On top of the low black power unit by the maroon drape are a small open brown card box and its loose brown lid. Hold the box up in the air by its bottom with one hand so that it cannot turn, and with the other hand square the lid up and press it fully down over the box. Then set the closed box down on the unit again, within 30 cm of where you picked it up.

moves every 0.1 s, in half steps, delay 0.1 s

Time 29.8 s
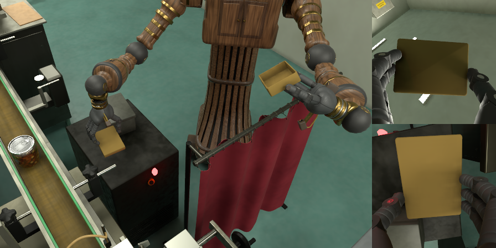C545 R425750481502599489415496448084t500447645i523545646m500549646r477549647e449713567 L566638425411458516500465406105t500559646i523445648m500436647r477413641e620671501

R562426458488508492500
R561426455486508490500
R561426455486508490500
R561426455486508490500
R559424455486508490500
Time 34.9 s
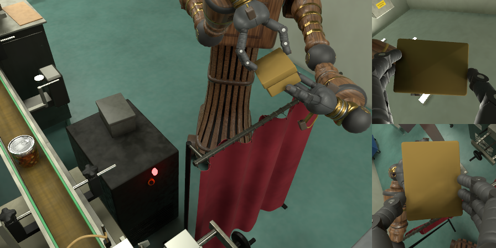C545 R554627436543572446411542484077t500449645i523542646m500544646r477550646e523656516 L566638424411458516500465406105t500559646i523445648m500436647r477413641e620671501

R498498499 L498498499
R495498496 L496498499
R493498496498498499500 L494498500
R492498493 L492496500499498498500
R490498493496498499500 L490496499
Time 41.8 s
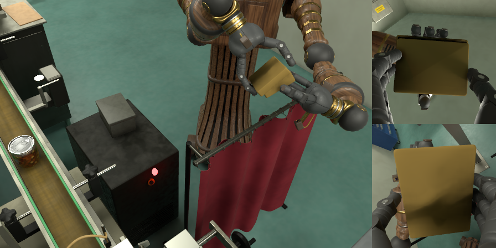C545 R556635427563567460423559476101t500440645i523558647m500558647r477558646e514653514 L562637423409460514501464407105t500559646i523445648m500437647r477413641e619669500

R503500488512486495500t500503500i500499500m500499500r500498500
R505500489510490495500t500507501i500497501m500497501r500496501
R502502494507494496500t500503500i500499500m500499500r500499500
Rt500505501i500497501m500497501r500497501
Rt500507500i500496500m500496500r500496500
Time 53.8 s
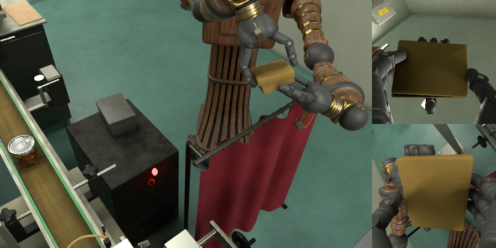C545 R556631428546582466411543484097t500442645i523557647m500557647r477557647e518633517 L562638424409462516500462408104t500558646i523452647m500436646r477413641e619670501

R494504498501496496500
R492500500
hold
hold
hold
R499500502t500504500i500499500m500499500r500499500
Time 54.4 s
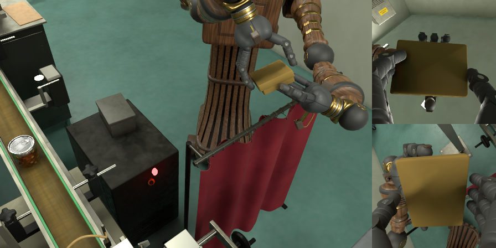C545 R555632427548581467412545482102t500439645i523559647m500559647r477559647e516634516 L562638425409462516500462408104t500558646i523452647m500436646r477413641e619670501

R496502501t500507500i500497500m500498500r500497500
R496502501t500506500i500495500m500495500r500495500
Rt500503500i500495500r500495500
Ri500495500m500495500r500495500
Rt500496500i500495500m500495500r500495500
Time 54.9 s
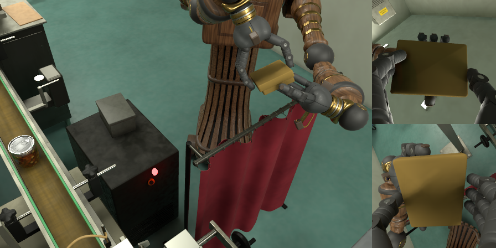C545 R555632427548581467412545482093t500445645i523554647m500555647r477555647e516635516 L562638424409462516500462408104t500558646i523452647m500436646r477413641e619670501

Ri500495500m500495500r500495500
R499498502i500495500m500495500r500495500
Ri500495500m500495500r500495500
Ri500495500m500495500r500495500
R499500502500498500500i500495500m500495500r500495500
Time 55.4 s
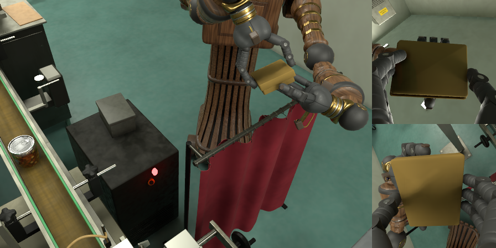C545 R555632428548581467412545482090t500441645i523548646m500548647r477548646e516635516 L562638424409462516500462408104t500558646i523452647m500436646r477413641e619670501

Ri500499500m500495500r500495500 Li500502501m500520502
Rt500505500m500499500r500499500 Li500501500m500522502
R502498501t500510500i500498500r500499500
Rt500513500i500496500m500498500r500498500
Rt500513501i500494500m500495500r500495500
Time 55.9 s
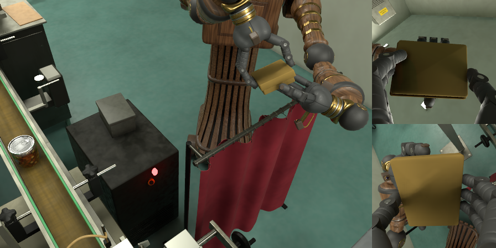C545 R555632428548581468413545481086t500443645i523547646m500547647r477546646e516635516 L562638424409462516500462408104t500558646i523452648m500436646r477413641e619670501

Rm500493500r500493500
R500502500i500493500
R502504499
R504504499m500494500
R504504499
R504506499
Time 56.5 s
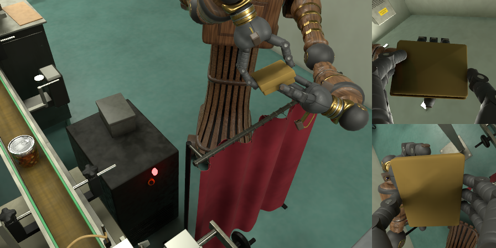C545 R555633427548581467413545481085t500443645i523547646m500547647r477546646e516635516 L562638424409462515500462408104t500558646i523452647m500436646r477413641e619670501

hold
R502506499
R499498502 L499498502
R499498502
hold
hold
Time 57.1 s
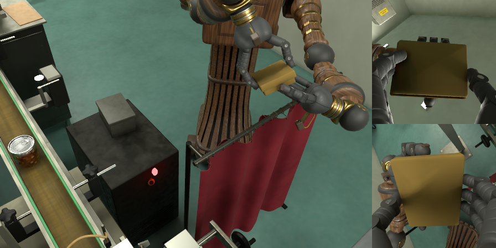C545 R555633427549581467413545481086t500443645i523547646m500547647r477546646e516635516 L563638424409462516500462408104t500558646i523452647m500436646r477413641e619670501

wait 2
Rt500506501i500496500m500497500r500497500
Rt500501500i500499500m500499500r500499500
Rt500499500i500501500m500501500r500501500
Rt500498500i500503500m500503500r500503500
Rt500497500i500504500m500504500r500504500
Rt500494500i500509500m500509500r500509500
Rt500496500i500509500m500509500r500509500
Rt500499500
Rt500502500
Lt500485501m500523503
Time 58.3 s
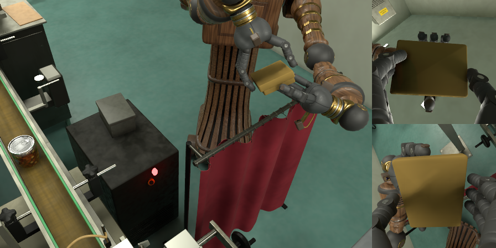C545 R555633427549581467413545481101t500438645i523557647m500557647r477557647e516635516 L562638424409462516500462408104t500558646i523452647m500436646r477413641e619670501

Rt500502500
hold
R502500501498500499500t500499500i500502500m500502500r500502500
R502504499499498496500
R505508497500498492500
R506508495499496489500
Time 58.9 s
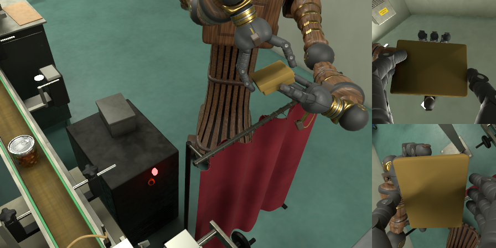C545 R556633427550580467413546481101t500439645i523559647m500559647r477559647e516636516 L563638424409462516500462408104t500558646i523452647m500436646r477413641e619670501

R506508495499496489500
R505506497501496490500
R505506497500498492500
hold
hold
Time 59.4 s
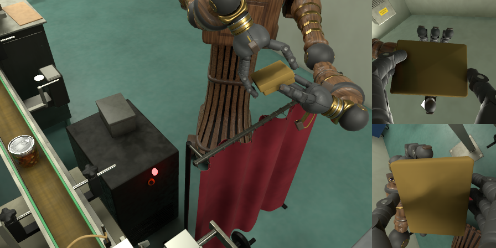C545 R557636426558575469418553478102t500439645i523559647m500559647r477559647e515639515 L562638424409462516500462408104t500558646i523452647m500436646r477413641e619670501

hold
Rt500506500i500495500m500495500r500495500
hold
Ri500495500r500495500
Ri500495500m500495500r500495500
Ri500495500m500495500r500495500
Rt500502500i500495500m500495500r500495500
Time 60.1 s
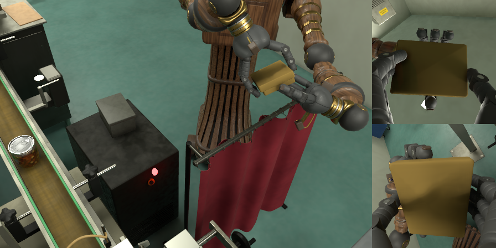C545 R557636426558575469419554478091t500444645i523553646m500553647r477553647e515639515 L562638424409462516500462408104t500558646i523452647m500436646r477413641e619670501

Rt500503500i500495500m500495500r500495500
Rt500504500i500495500m500495500r500495500
Rt500504500i500495500m500495500r500495500
Rt500502500i500495500m500495500r500495500
Ri500499500m500499500r500499500
Rt500506501i500497500m500498500r500498500
Rt500511501i500496500m500496500r500496500
Rt500512500i500495500r500495500
Rt500513500i500493500m500493500r500493500
Rt500512500
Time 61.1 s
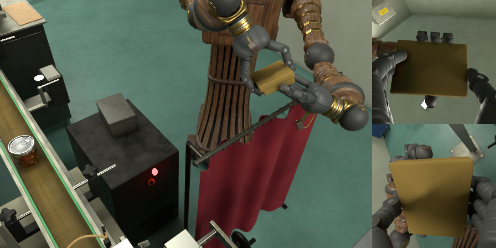C545 R557636426558575469419554478081t500448645i523547646m500547647r477547646e515639515 L562638424409462516500462408104t500558646i523452647m500436646r477413641e619670501

Rt500511500i500492500r500492500
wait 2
Lt500491501m500513502r500499499
Lt500499500m500501500r500499500
Lt500501500i500499500m500499500
Lt500503500i500497500m500498500r500499499
Lt500504500i500495500m500497500
Lt500507500i500487500m500494501r500496498
Lt500507499i500482499r500490493
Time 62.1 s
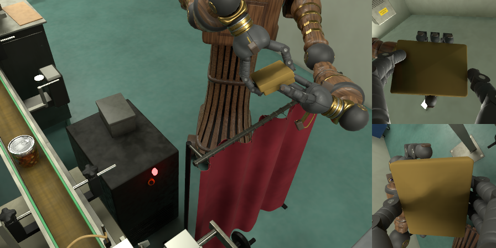C545 R557636426558575469419554478081t500448645i523547646m500547647r477547646e515639515 L562638424409462516500462408111t500561646i523450647m500432646r477414642e619670501

Li500486499m500499500r500488492
Li500493499m500504500
Lm500506500r500492494
L504504499501498498500t500507500i500493500m500498500
L514514494500496492500i500492500m500494500
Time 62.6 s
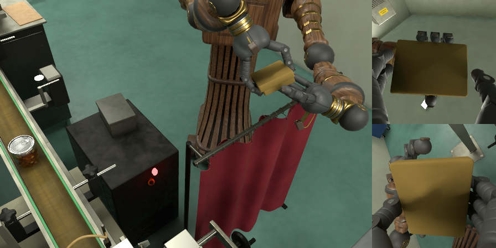C545 R557636426558575469419554478080t500448645i523547646m500547647r477547646e515639515 L562638424409462516500462408118t500567645i523434647m500432646r477402634e619670501

L524522490500496487500t500507500m500494500r500497497
L528524491500494485500
R493502502 L526524491500494485500
R480510503502500501500 L519518493499496489500
R458520500505502504500 L510510495
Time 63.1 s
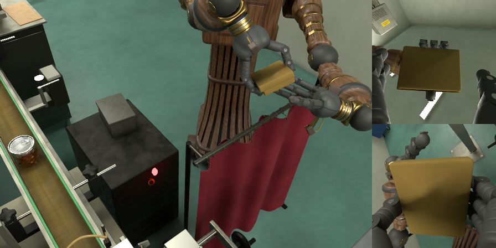C545 R557636426558575469419554478080t500448645i523547646m500547647r477547646e514640515 L568644422405472511500462407126t500575645i523426647m500426646r477398629e623671501

R429534500505504504500 L502506499
R408542500503504505500
R401542498498504506500
R400538500496504507500
R403540505494502507500
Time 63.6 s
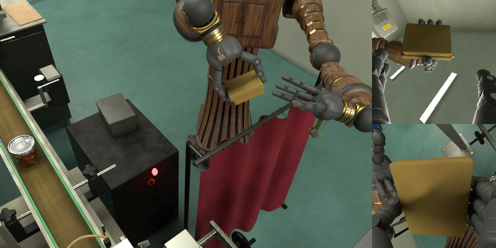C545 R537645425554578469416551482080t500448645i523547646m500547647r477547646e505649514 L569646421404474511500462408126t500576645i523426647m500426646r477398629e624670501

R404544507491502508500
R406548508490502512500
R409550511492502514500
R412554516492500514500
R417558521492500514500
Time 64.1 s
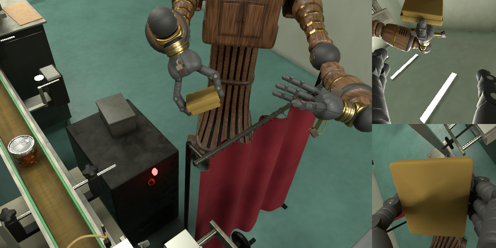C545 R511658427546580461411541480080t500448645i523547646m500547647r477547646e493665515 L569646421404474511500462408126t500576645i523426647m500426646r477398629e624670501

R418562524494498515500
R421564527495498517500
R426568531494496519500
R432572534496496520500
R435574537499494518500
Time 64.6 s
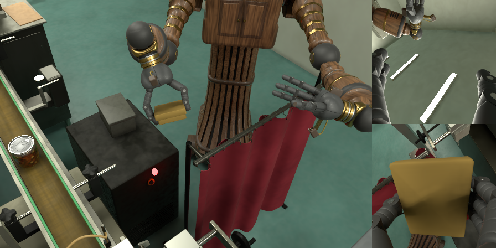C545 R488676433534583456406526476080t500448645i523547646m500547647r477547646e481683522 L569646421404474511500462408126t500576645i523426647m500426646r477398629e624670501

R441576539501492519500
R445578540503492520500
R448580541505492520500
R452582544507490519500
R455582545508488517500
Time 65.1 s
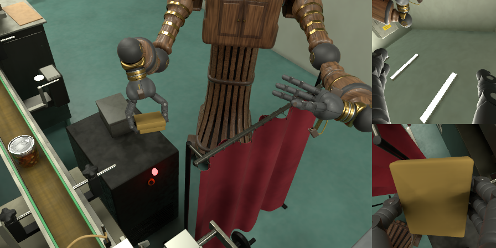C545 R472697444521588459405509470080t500448645i523547646m500547647r477546646e473699533 L569646421404474511500462408126t500576645i523426647m500426646r477398629e624670501

R457584546510488515500
R461586547510488515500
R463586548511488514500
R467586549513488512500
R467586549515488513500
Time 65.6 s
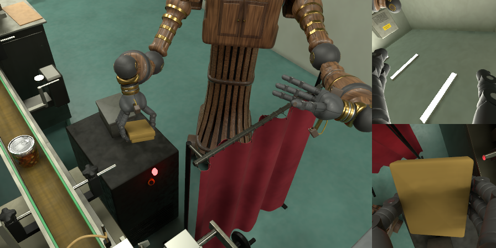C545 R460721456512594468409498459080t500448645i523547646m500547647r477546646e467711547 L569646421404474511500462408126t500576645i523426647m500426646r477398629e624670501

R469588547514488510500
R471588548514488508500
R473588550517488507500
R473588548515488504500
R472590546515490504500
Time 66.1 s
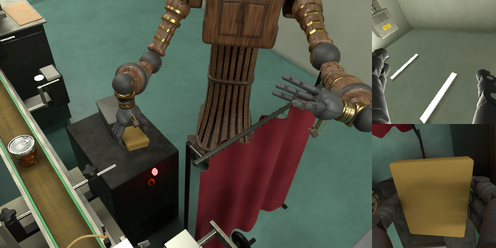C545 R452745470506598483415496448080t500448645i523547646m500547647r477546646e464719558 L569646421404474511500462408126t500576645i523426647m500426646r477398629e624670501

R474590547515490504500
R474592547514490502500
R474592545514492502500
R475588536512494501500
R478580527508496500500
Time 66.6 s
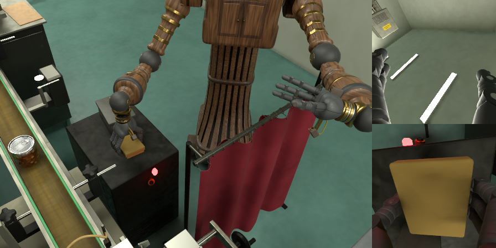C545 R444771483504600497420502440080t500448645i523546646m500547647r477546646e463723566 L569646421404474511500462408126t500576645i523426647m500426646r477398629e624670501

R481562515506498500500
R488544507
R493526502
R498510501
hold
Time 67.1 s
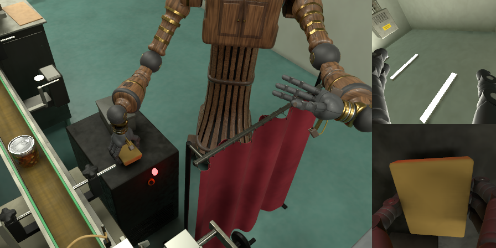C545 R440786487505600503421505439080t500448645i523546646m500547647r477546646e464723566 L569646421404474511500462408126t500576645i523426647m500426646r477398629e624670501

R500498500
hold
R500500500
R500502500
R500506500
R500506500
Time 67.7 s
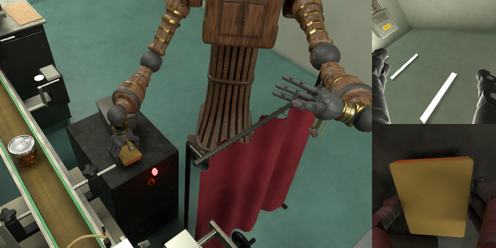C545 R439787487504600502421505439080t500448645i523546646m500547647r477546646e464723566 L569646421404474511500462408126t500576645i523426647m500426646r477398629e624670501

R500506500
R499506502
R499508502
R500508500
R500506500
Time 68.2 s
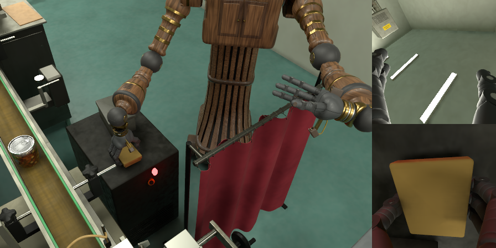C545 R439790487505600502421505439080t500448645i523546646m500547647r477546646e465724566 L569646421404474511500462408126t500576645i523426647m500426646r477398629e624670501

R500506500
R499508502
hold
R500500500500500500500
hold
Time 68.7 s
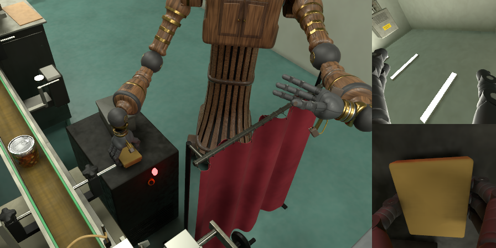C545 R439790486504600502421504439080t500448645i523546646m500546646r477546646e465723566 L570646422404474511500462408126t500576645i523426647m500426646r477398629e624670501

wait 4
Ri500494500r500494500
R501502502t500505500i500497500m500497500r500497500
Rt500499500i500501500m500501500r500501500
R499500502501500498500t500498500i500502500m500502500r500502500
Rt500497500i500503500m500503500r500503500
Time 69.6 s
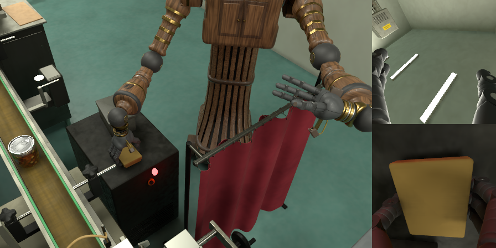C545 R439790486504600502421504439082t500447644i523547646m500547646r477547646e465724566 L569646421404474511500462408126t500576645i523426647m500426646r477398629e624670501

Rt500497500i500504500m500504500r500504500
Rt500492500i500509500m500510500r500511500
Rt500492500i500511500m500515500r500515500
Rt500494500m500515499r500515499
R500502500m500511499r500511499
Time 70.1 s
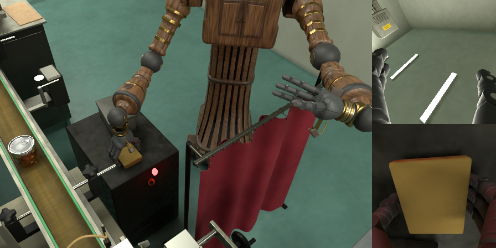C545 R439790487504600502421505439093t500442645i523553647m500553647r477553646e465724566 L569646421404474511500462408126t500576645i523426647m500426646r477398629e624670501

Rt500499500m500504499
Rm500498500r500499500
Rm500495501r500495501
R500492500t500491500i500510500m500504501r500503501
R500478500t500491501m500507501r500507501
